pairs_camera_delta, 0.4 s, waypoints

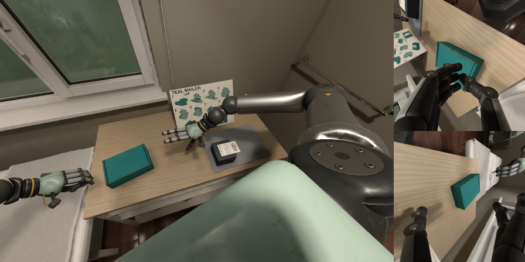R -88 68 683, -74 58 33, -58 -32 -74, 126, tips 0 -75 145, 23 103 129, 0 74 147, -23 103 129. L -462 208 588, 48 14 86, -57 80 19, 0, tips 0 7 145, 23 -4 146, 0 -7 147, -23 -2 146. Base. Head -30 52. Camera 777, 0 -61 -79

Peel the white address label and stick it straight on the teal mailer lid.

R: position x=+14 y=-2 z=+3 rotation rx=-0.6 ry=-0.3 rz=+0.2 thumb thumb_x=+0 thumb_y=+3 thumb_z=+0 index index_x=+0 index_y=-1 index_z=+1 middle middle_x=+0 middle_y=-3 middle_z=+0 ring ring_x=+0 ring_y=-1 ring_z=+0 | L: position x=-2 y=+0 z=+1 rotation rx=-0.1 ry=+0.1 rz=-0.1 thumb thumb_x=+0 thumb_y=-2 thumb_z=-1 index index_x=+0 index_y=+0 index_z=+0 middle middle_x=+0 middle_y=+4 middle_z=-2 ring ring_x=+0 ring_y=+0 ring_z=+0
